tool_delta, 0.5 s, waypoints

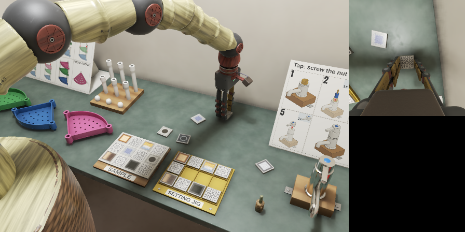R 157 738 906, 0 100 0, 65 0 76, 43. Camera 773, -4 64 77, 100 6 0

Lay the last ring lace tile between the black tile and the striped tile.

R444355472500500565495
